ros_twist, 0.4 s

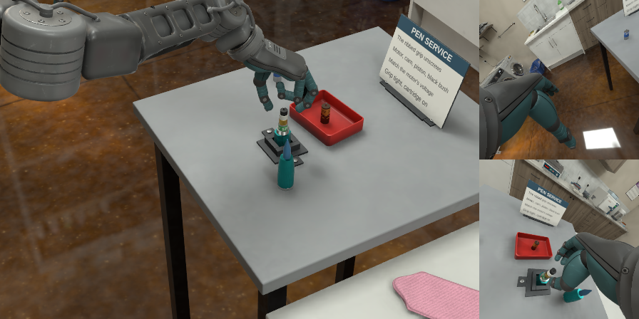R 438 -592 106, 3 -3 -100, 72 -69 5, 38, tips 15 21 124, 24 73 125, 6 73 125, -10 40 63. L 381 -77 137, 0 0 -100, -100 0 0, 96, tips 15 12 123, 21 -106 124, 4 -106 125, -13 -107 122. Camera -370 -1308 916, 53 54 -66, 71 -70 -1

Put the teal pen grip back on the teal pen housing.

right_twist: {linear: {x: -0.109, y: -0.114, z: 0.050}, angular: {x: 0.01, y: 0.01, z: 0.58}}
right_gripper: {position: 0.037}
right_thumb: {thumb_x: 0.000, thumb_y: 0.000, thumb_z: 0.000}
right_index: {index_x: 0.000, index_y: 0.000, index_z: 0.000}
right_middle: {middle_x: 0.000, middle_y: 0.000, middle_z: 0.000}
right_ring: {ring_x: 0.000, ring_y: 0.001, ring_z: 0.002}
left_twist: {linear: {x: 0.000, y: 0.000, z: 0.000}, angular: {x: 0.00, y: 0.00, z: 0.00}}
left_gripper: {position: 0.096}
left_thumb: {thumb_x: 0.000, thumb_y: 0.000, thumb_z: 0.000}
left_index: {index_x: 0.000, index_y: 0.000, index_z: 0.000}
left_middle: {middle_x: 0.000, middle_y: 0.000, middle_z: 0.000}
left_ring: {ring_x: 0.000, ring_y: 0.000, ring_z: 0.000}
